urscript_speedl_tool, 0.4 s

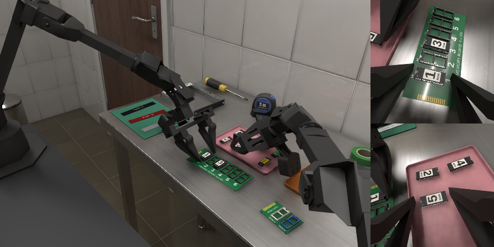R 143 450 655, -43 71 55, 79 0 62, 47. L 48 458 624, 42 79 -45, -73 0 -69, 51. Camera 473, 0 51 86, 100 0 0

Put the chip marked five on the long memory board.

speedl(in_tool([-0.005, 0.002, 0.006, 0.01, -0.04, -0.01]), a=5) # right
rq_move(75) # right
speedl(in_tool([0.000, 0.000, 0.000, 0.00, 0.00, 0.00]), a=5) # left
rq_move(58) # left
